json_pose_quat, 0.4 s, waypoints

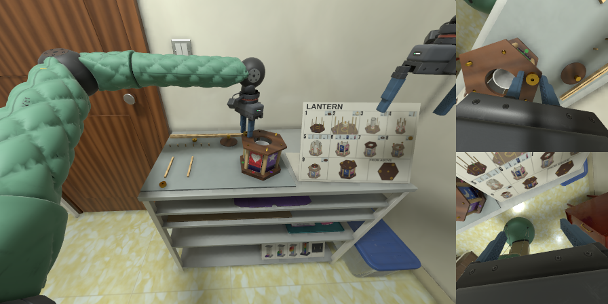R 561 -356 321, 0 0 -100, 0 -100 0, 110. L 687 28 157, 0 0 -100, 76 65 0, 34. Base. Camera 147 12 447, 80 13 -59, 16 -99 0
{"right": {"position": [0.561, -0.356, 0.321], "rotation": [0.000, 1.000, 0.000, -0.001], "gripper": 0.110}, "left": {"position": [0.687, 0.028, 0.157], "rotation": [0.001, -0.416, -0.910, 0.000], "gripper": 0.034}, "base": [0.000, 0.000, 0.000]}

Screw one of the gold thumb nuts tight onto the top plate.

{"right": {"position": [0.561, -0.356, 0.320]}, "left": {"position": [0.687, 0.027, 0.157], "rotation": [0.001, 0.019, -1.000, 0.001]}}
